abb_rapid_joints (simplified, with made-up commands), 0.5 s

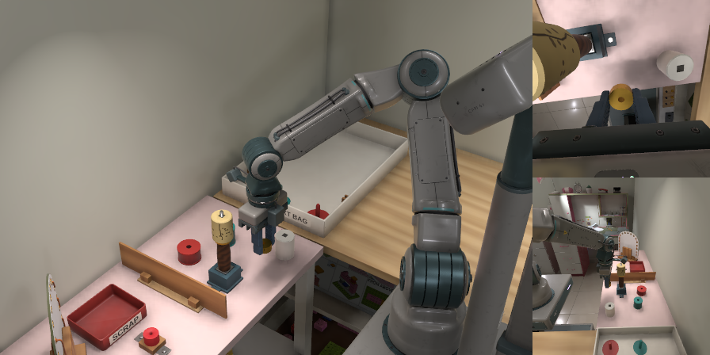R joints 61 43 85 125 -50 62 -125, 436 25 112, -1 0 -100, -6 -100 0, 31. Torso joints 431. Camera -249 966 1108, 48 -66 -58, -81 -58 -1
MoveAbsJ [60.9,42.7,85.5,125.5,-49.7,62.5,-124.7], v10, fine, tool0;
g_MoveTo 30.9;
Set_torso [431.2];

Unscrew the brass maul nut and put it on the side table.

MoveAbsJ [53.7,48.5,71.5,130.2,-63.3,52.9,-117.2], v200, fine, tool0;
g_MoveTo 0.4;
